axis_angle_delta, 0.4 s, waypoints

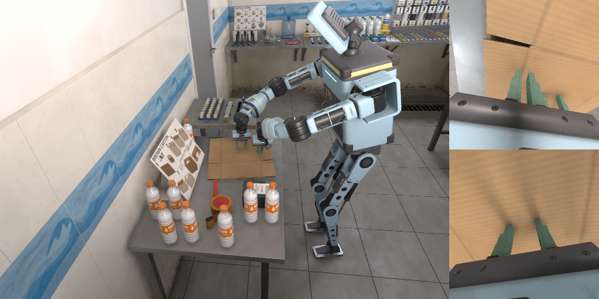R 564 -133 25, 1 0 -100, -100 -1 -1, 39. L 462 -44 49, 9 -25 -96, 100 1 9, 11. Base. Camera 654 1379 1044, 1 -83 -56, -100 3 -7

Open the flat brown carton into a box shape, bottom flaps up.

right position: -0.3 0.0 -0.5; rotation: -0.50 0.74 0.44 0.2; gripper: 4.0
left position: -1.2 0.0 -0.3; rotation: 0.96 -0.29 0.00 0.1; gripper: 0.0
